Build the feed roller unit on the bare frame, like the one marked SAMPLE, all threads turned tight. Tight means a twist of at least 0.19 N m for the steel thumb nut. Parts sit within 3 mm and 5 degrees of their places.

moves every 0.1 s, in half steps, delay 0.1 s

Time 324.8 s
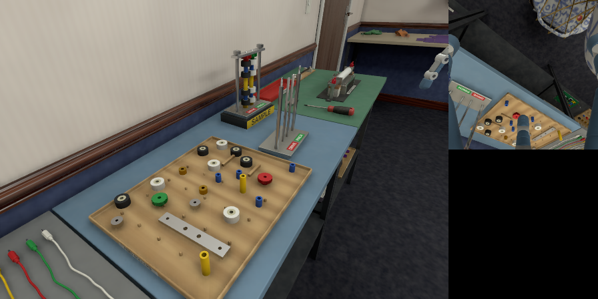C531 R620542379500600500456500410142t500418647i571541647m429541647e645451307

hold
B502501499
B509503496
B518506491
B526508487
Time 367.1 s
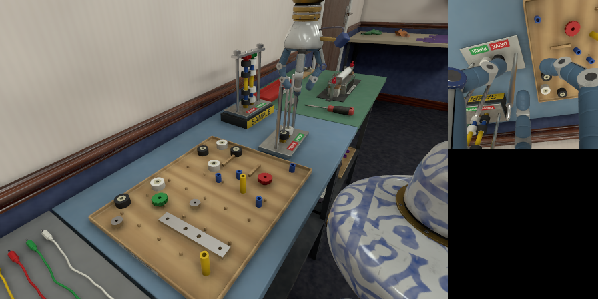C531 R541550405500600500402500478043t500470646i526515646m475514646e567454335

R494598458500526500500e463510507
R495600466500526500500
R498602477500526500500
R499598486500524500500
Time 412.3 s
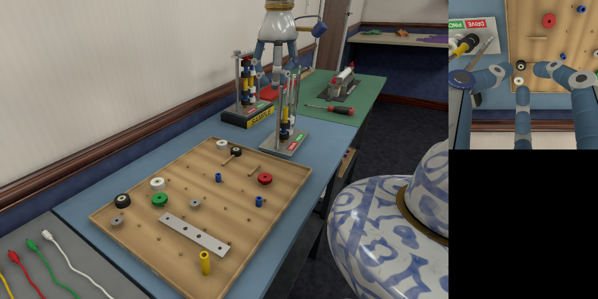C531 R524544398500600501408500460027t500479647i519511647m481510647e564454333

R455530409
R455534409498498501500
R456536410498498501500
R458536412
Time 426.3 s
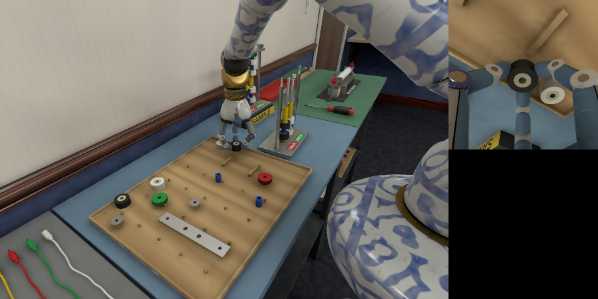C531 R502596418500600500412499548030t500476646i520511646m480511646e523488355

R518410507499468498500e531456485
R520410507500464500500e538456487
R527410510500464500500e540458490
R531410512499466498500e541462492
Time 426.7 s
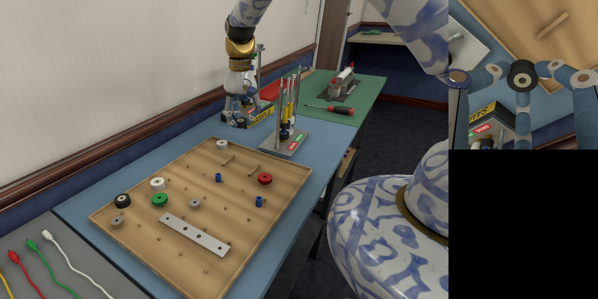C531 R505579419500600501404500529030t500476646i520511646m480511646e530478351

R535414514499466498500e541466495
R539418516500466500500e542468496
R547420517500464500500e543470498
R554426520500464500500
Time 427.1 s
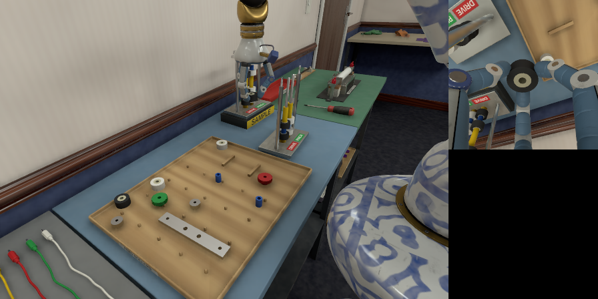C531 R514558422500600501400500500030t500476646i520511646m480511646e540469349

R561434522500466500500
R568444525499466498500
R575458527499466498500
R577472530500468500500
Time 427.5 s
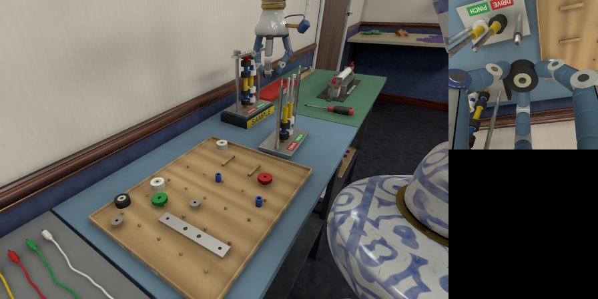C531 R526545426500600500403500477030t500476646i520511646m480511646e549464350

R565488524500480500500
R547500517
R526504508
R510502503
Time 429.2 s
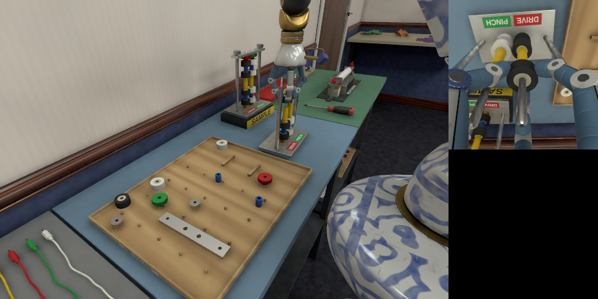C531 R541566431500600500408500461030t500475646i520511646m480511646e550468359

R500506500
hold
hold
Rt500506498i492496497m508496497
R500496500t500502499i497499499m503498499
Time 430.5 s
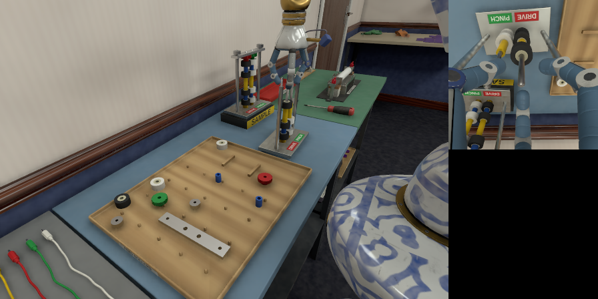C531 R540552431500600500408500462044t500469646i526515647m474514647e553465355

R454434474500486500500i501501500
R425466458499478498500
R412494451499472498500e478500474
R411512449498472501500e473502477
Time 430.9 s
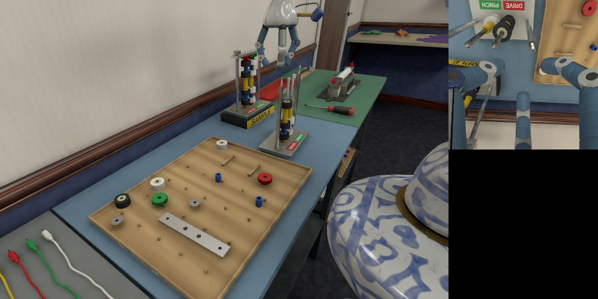C531 R528540424500600500413501451047t500469646i527516647m473516647e554462349

R413526450498472501500
R414532451500472500500
R414538451500472500500
R417540452498472501500
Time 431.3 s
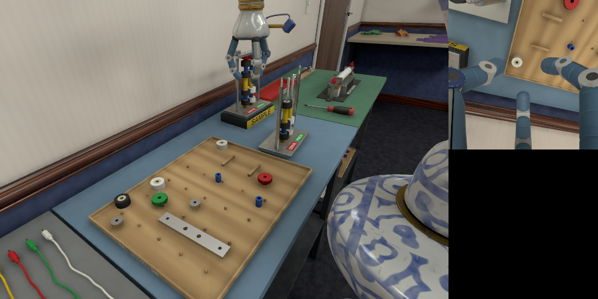C531 R509546414501600500425501434047t500469646i527516647m473516647e548463345

R418544453500472503500
R420546455501472502500
R421548454500472500500
R421550454498472501500
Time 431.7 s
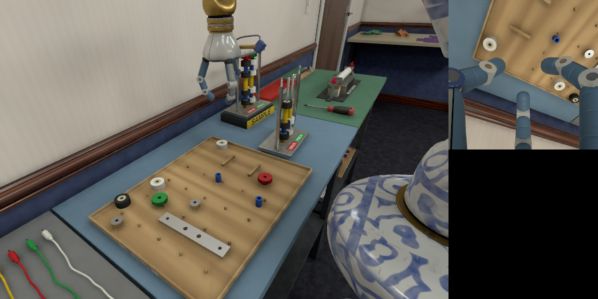C531 R491556404501600500441501419047t500469646i527516647m473516647e541466344

R422554455500472503500
R424554457500472503500e452536493
R424556457501472502500
R426556457500472500500
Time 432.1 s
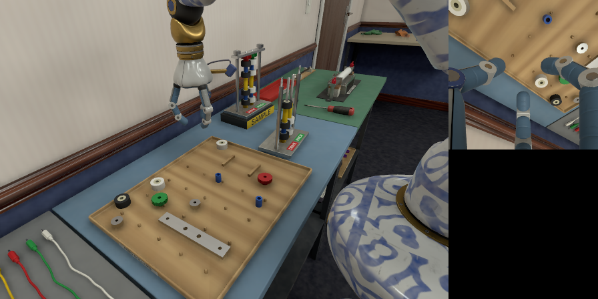C531 R474567395500600500460500409047t500469646i527516647m473516647e531473343

R426558457498472501500
R428560459500472503500
R429562460501476502500
R436560463501480502500
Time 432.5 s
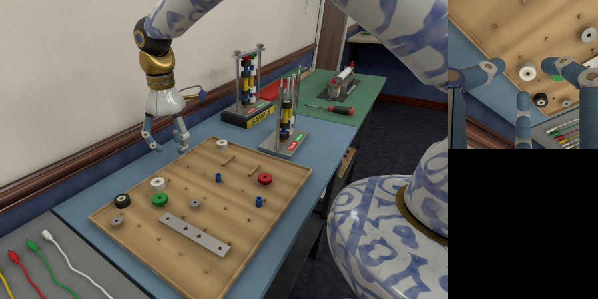C531 R458580386501600500480500402047t500469646i527516647m473516647e520484343

R450550472500488503500
R467538482
R484520492
hold
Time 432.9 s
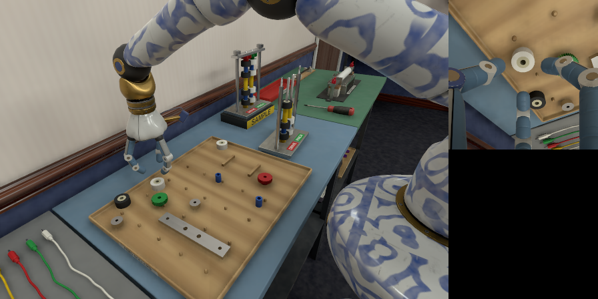C531 R448591380500600500487500401047t500469646i527516647m473516647e513495343

hold
hold
R500500500
hold
R500512500
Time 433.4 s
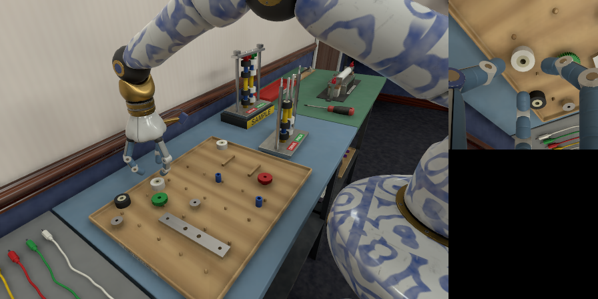C531 R448591380500600500487500401047t500469646i527516647m473516647e513496343

R498536501
R497552500
R497556500
R500542500
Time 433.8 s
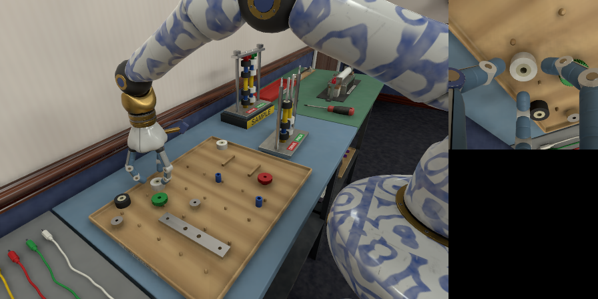C531 R447599380500600500487500401047t500469646i527516647m473516647e511499344

hold
hold
R500498500
R500500500
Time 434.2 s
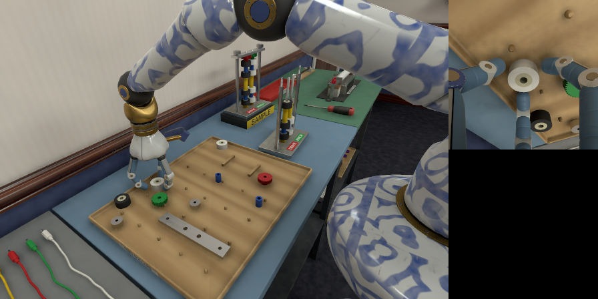C531 R447603380500600500487500401047t500469646i527516647m473516647e510502345

Rt500505500i495497500m505497500
hold
Rt500505500m505497500
Rt500505500i495497500m505497500
Rt500505500i495497500m505497500
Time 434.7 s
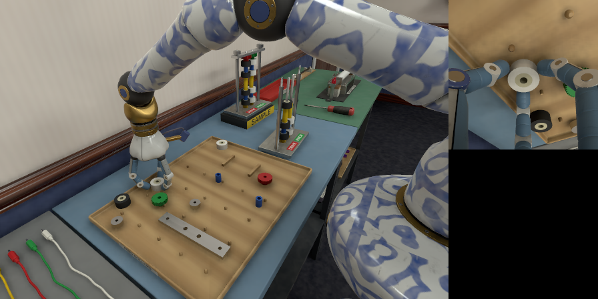C531 R447603380500600500487500401037t500473646i523513647m477513647e510502345

Rt500505500i498499500m505497500
Rt500502499i496498498m504498498
Rt500505497i492495496m508496496
Rt500507497i489494495m510494495
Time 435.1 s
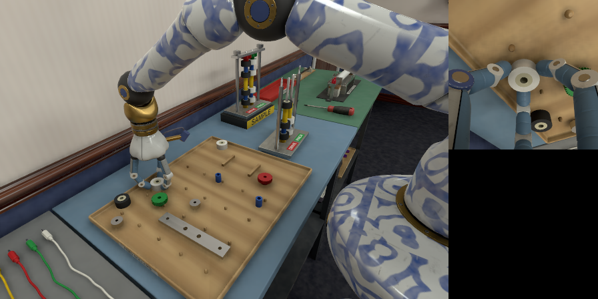C531 R447603380500600500487500401032t500476647i521512647m480512647e510502345

Rt500506497i491496496m507495496
R504488502t500506498
R506468505i492496497
R519448513502504499500m508496497e517464493
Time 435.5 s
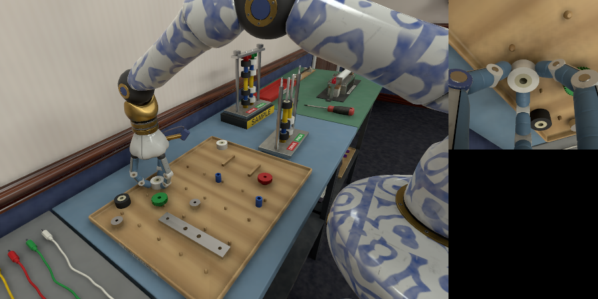C531 R448601381500600500487500401031t500476646i520512646m480511646e510501345

R541434525502510499500e528446494
R556426533500516500500e539434499
R566426539499520498500
R568432542499522498500t500507497i491494496m509495496
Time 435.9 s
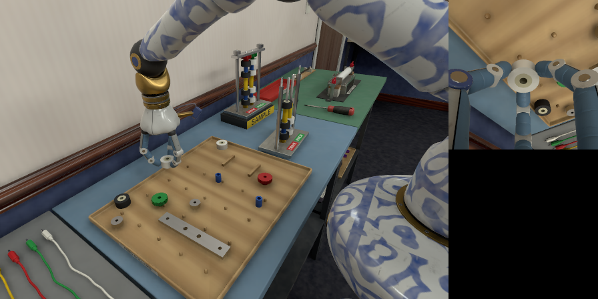C531 R455589385499600501480500402031t500476646i521512646m480511646e516490344

R569434543499522498500t500508497i490494495m510494495
R572434544499522498500i489494495m511494495
R573436546500524497500
R573440546502524499500
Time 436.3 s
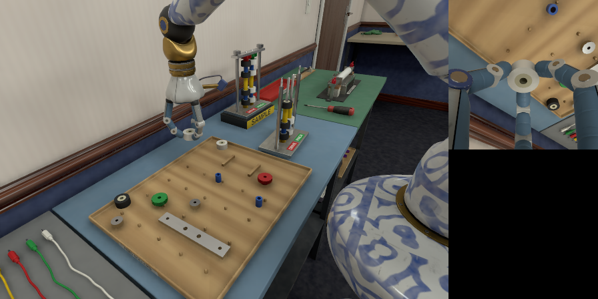C531 R473572395500600500462500408030t500477646i521511646m481511646e527478345

R573444546500522500500
R576446549499522498500
R577448550499522498500e534476502
R577450548499522498500
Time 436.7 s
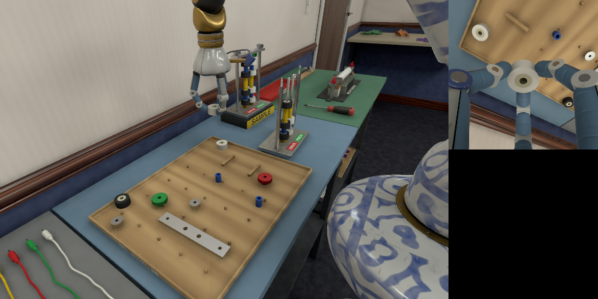C531 R487562404499600500448500415030t500477646i521511646m481511646e537470346

R580452548500524497500
R581458550500524497500
R582460551500522500500
R583464553500522500500
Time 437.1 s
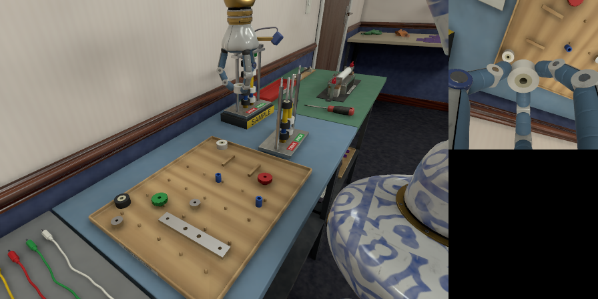C531 R507550416500600500432500426030t500477646i521511646m481511646e545465347

R585466554500522500500
R585472554502522499500
R586476553500524497500
R586482553499522498500
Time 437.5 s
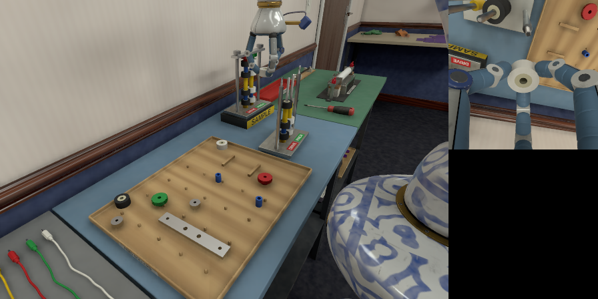C531 R526543427500600500421500439030t500477646i521511646m481511646e551464351

R586490553500520500500
R576496549500514500500e510512527
R558502535
R534504522
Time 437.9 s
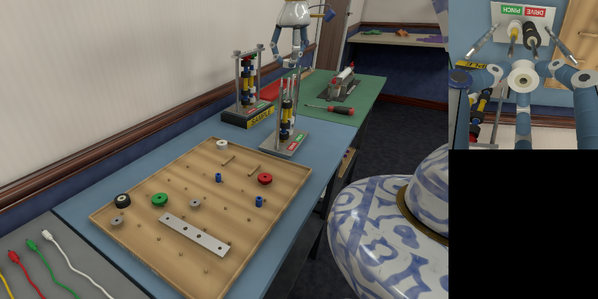C531 R543542437500600500414499449030t500477646i521511646m481511646e555465357

R514502509502500499500m510493496
hold
hold
hold
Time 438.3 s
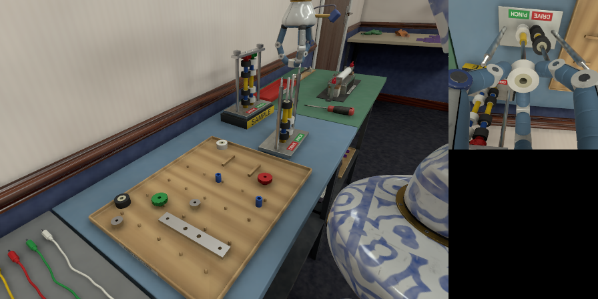C531 R546542439500600500414500449030t500477646i520512646m480511646e556466359

R500516500
R499530498
R499532498t500507497i491495496m509495496
R499524498t500506498i493496497m507496497
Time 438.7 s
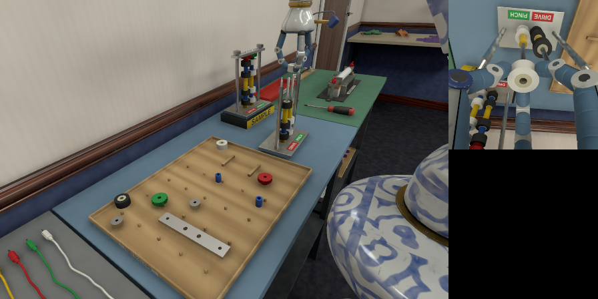C531 R546546439500600500414500449030t500476646i520512646m480511646e555467359

R500526500
R500536500
R500554500i492495497m507495497
R500568500
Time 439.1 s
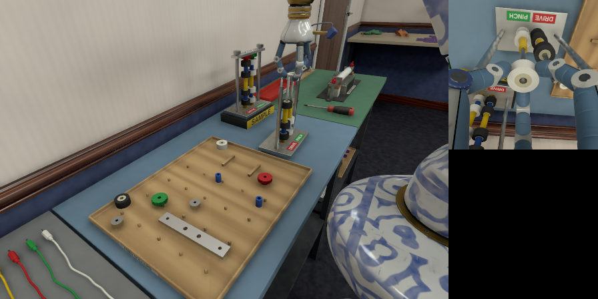C531 R546554439500600500414500449031t500476646i521511646m480511646e554468361

R499562498i491495497m508495497
R499546498t500508497i490495496m509494496
R500524500t500509496i489494495m510494495
hold
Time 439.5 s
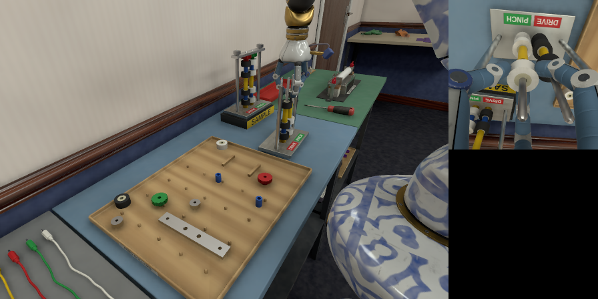C531 R546565439500600500414500449030t500476646i521511646m480511646e553471364

hold
Rm510494496
Rt500507498i492496497m507496497
Rt500502499i497499499m502498499
R499496498t500499500i501500500m499500500
Rt500499500i501501500m499501500
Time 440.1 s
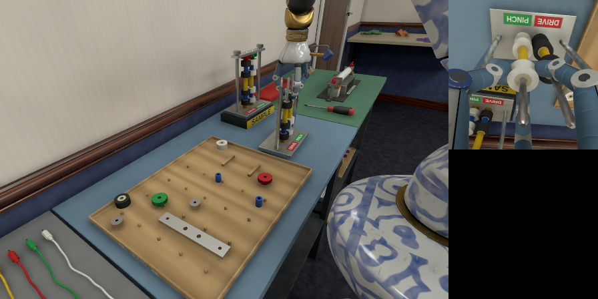C531 R546566439500600500414500449032t500475646i521511646m480511646e553471364

R500492500t500499500i501501500m499501500
R500474500t500498500i502501500m498501500
R500452500t500497500i503502500m497502500e502490486
R501426502m497502500e506484481
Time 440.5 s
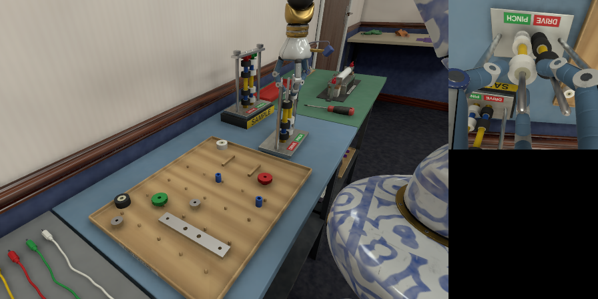C531 R546562439500600500414500449036t500473646i523512647m478512647e553470363

R498410494t500499500m497502500e512480476
R488420467500508500500i501501500
R474442437500516500500
R466466416499522498500m499501500
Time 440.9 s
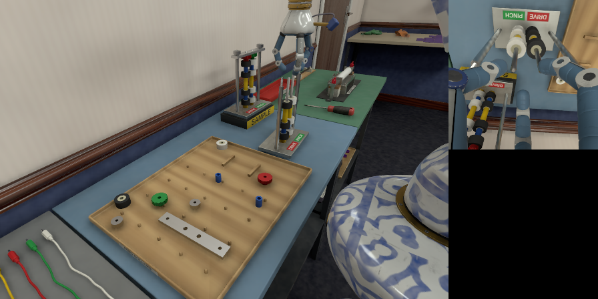C531 R544545434500600501412500453042t500471647i525514647m475514647e555465357

R461484407497528500500t500499500
R461502402497532500500
R461514402500532500500
R462524404500532500500
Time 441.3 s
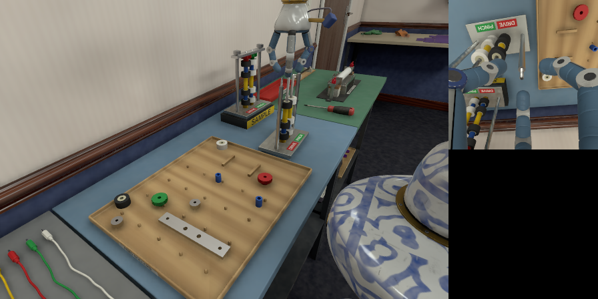C531 R536542417500600500405500470043t500470647i526514647m474515647e560457341

R463532408497532500500
R464542410497532500500
R463550413499532498500
R467554418500532500500
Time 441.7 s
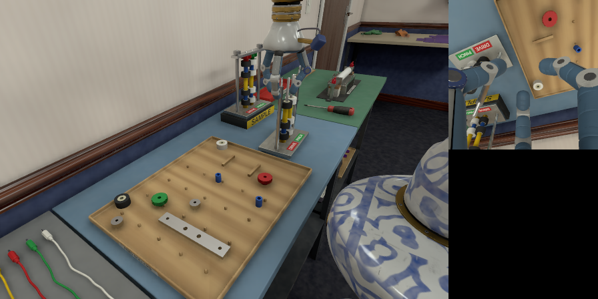C531 R527551394500600501400500496043t500470647i526514647m474515647e565454332

R468560422498532501500
R470566425498532501500
R472568429498532501500
R475572432498532501500e458510486
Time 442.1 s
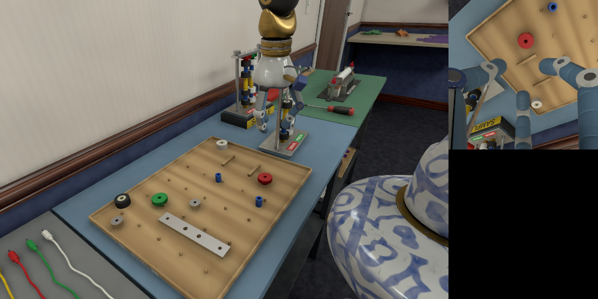C531 R520562380500600500402500517043t500470647i526514647m474515647e564454328

R474578435500532500500
R475580442500530500500
R481580450498526501500
R487566465498516501500
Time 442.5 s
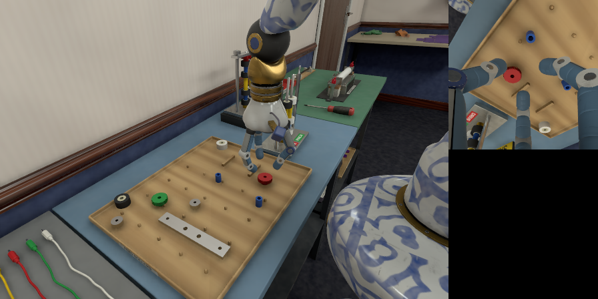C531 R513582364501600500409501542043t500470647i526514647m474515647e552457326

R491548477
R496524488
R500506497
hold
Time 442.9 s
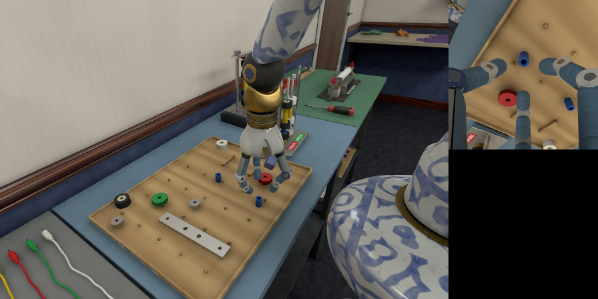C531 R512590360501600500411501547043t500470647i526514647m474515647e544461326

hold
R497524500t500503500i497499500m503499500
R497548500t500505500i495498500m504498500
R500558500t500505500m504497500
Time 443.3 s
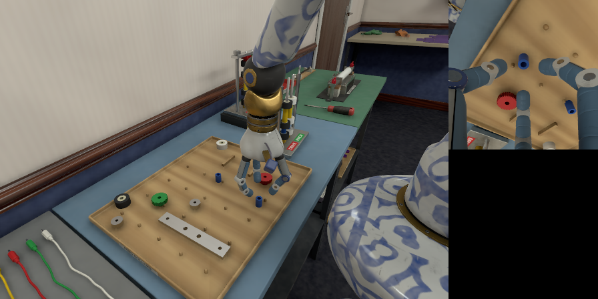C531 R512592360500600500411500546042t500471647i525514647m475515647e542462327

R502550499501500502500t500505500i496498500m504497500
R502530499t500503499i496497498m505497498
Rt500502500i499499500m502499500
Rt500502499i497498499m503499499
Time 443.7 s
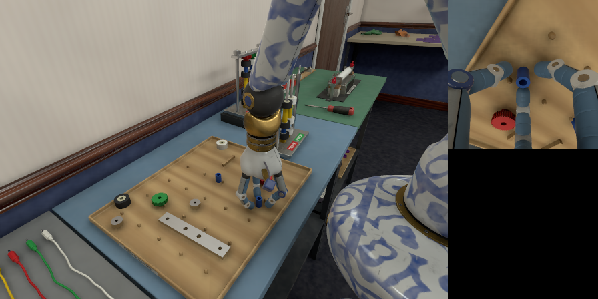C531 R512603360500600500411500547028t500477646i519511646m481511646e535467332

Rt500505499i494496498m506497498
Rt500501501i499499501m501499501
Rt500503501i498499501m502499501
Rt500503501i498499502m502499502
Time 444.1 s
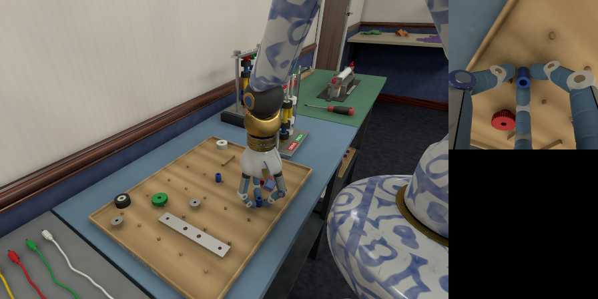C531 R512603360500600500411500546022t500480646i516509646m484509646e535467332

Rt500505500i496498500m504498500
Rt500505500i495498500m504497500
Rt500505500i495497500m505497500
Rt500505500i495497500
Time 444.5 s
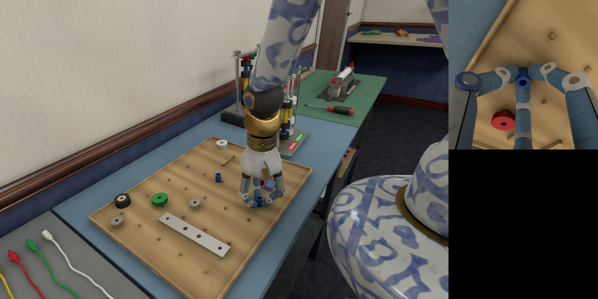C531 R512603360500600500411500546014t500485647i513508647m487508647e535467332

Rt500503499i496498498m504498498
Rt500505497i493496495m508496495
Rt500509494i489493492m512493492
R498496501t500509495m511494493
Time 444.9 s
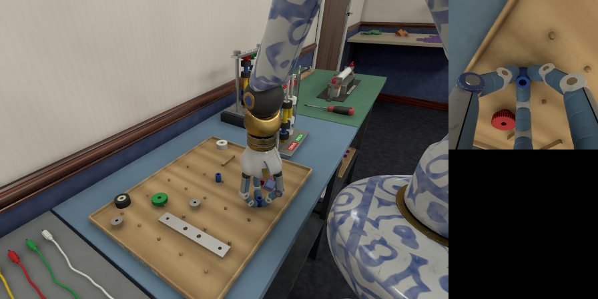C531 R512603360500600500411500546011t500486647i511507647m488507647e535467332

R501476504i490494494m509494494
R504454512t500508496m509494495
R513432528500490500500i491494495
R519418546500480500500
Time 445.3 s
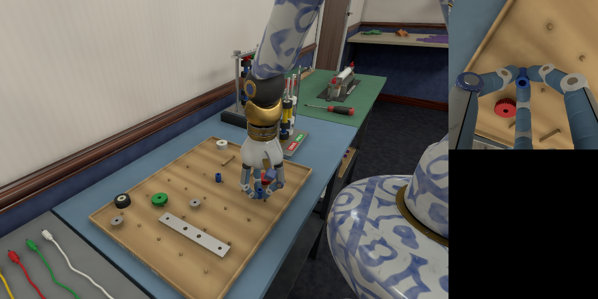C531 R512596362500600500411500546010t500486646i511507646m489507646e539464330

R523412558500474500500
R523414562499470498500
R525416564500468497500
R525418568502470499500
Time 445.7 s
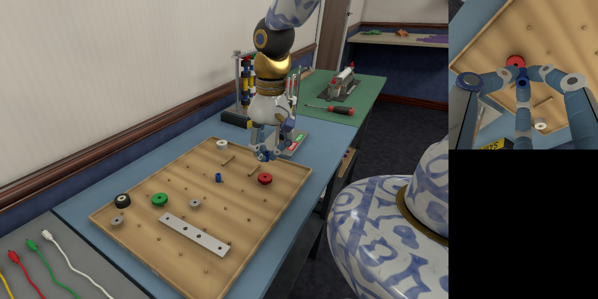C531 R517577374499600500404499527010t500486646i511507646m489507646e553457330

R528420571500470500500
R529424573499470498500
R528428576500470497500
R529430580502470499500
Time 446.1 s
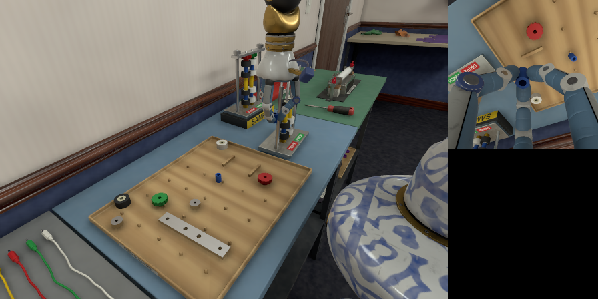C531 R524560389499600500400499505010t500486646i511507646m489507646e562454331

R532434584500470500500
R533440585500470500500
R534448590502470499500
R533454592502470499500e474518542
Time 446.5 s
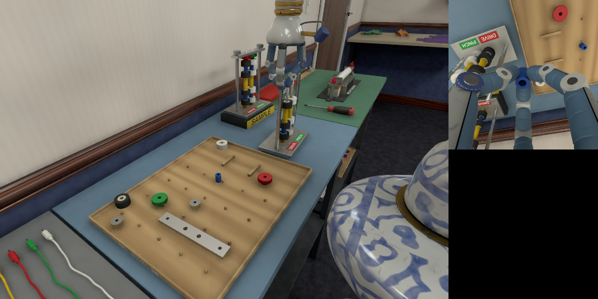C531 R530547405499600500401499485010t500486646i511507646m489507646e563455336

R535468596500470500500t500509496i492493495m508493495
R536482593500474500500
R529502573500484500500
R518514549
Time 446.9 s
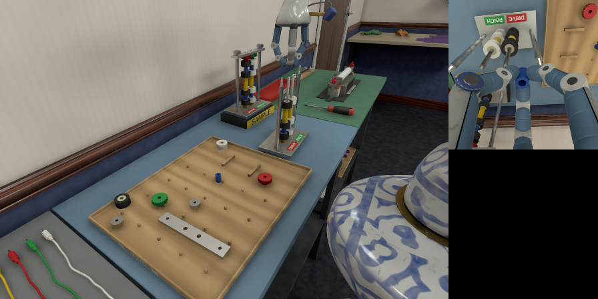C531 R539540427500600499407500463010t500486646i511506646m488506646e558460347

R508512524
R503504508503500500500
hold
hold
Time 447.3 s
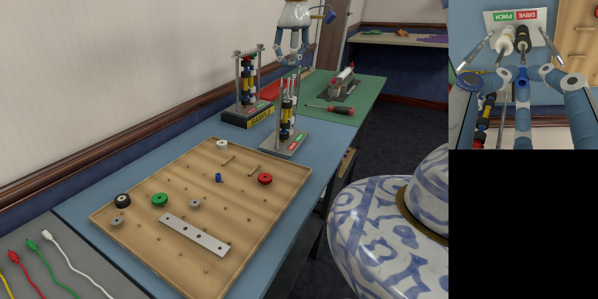C531 R541542431500600500408500461010t500486646i511506646m488506646e556463353

R499516498
R499532498
R499532498
R499526498
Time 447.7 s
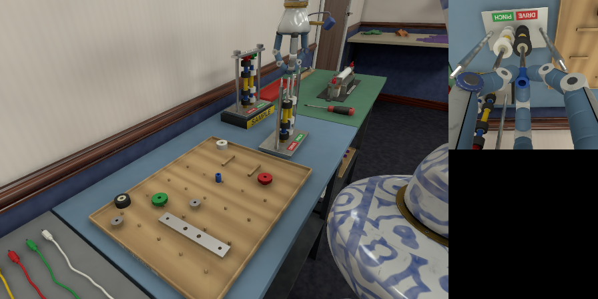C531 R541546431500600500408500461010t500486646i511506646m488506646e556463353

R500528500
R500538500
R500556500
R499568498
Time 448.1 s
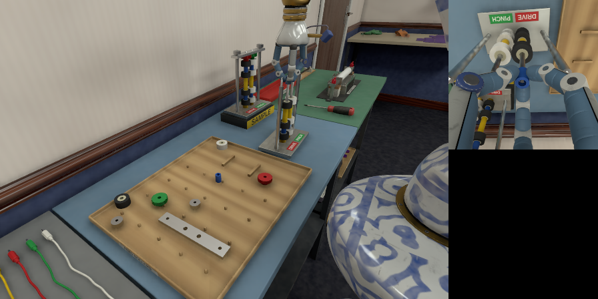C531 R541554431500600500408500461010t500486647i511506646m488506646e555464355

R499562498
R500542500
R500520500
R499506498
